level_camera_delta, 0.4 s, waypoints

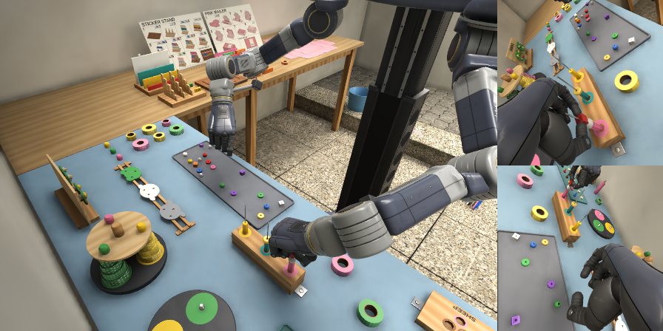R -54 500 705, 0 100 -3, 6 -3 -100, 12, tips 17 28 106, 17 67 108, 7 43 74, -10 40 66, -22 39 59. L 94 540 375, -2 100 2, 69 3 -72, 3, tips 17 -34 106, 18 -59 108, 7 -44 67, -10 -41 59, -21 -41 54. Base. Camera 1444, 0 62 79, 100 0 0

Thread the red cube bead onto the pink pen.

R500500500500500500501i500500500m500500499l500500500 L499505500500500500497t500497499i500503499m500500500r500500501l500501500 B500500500
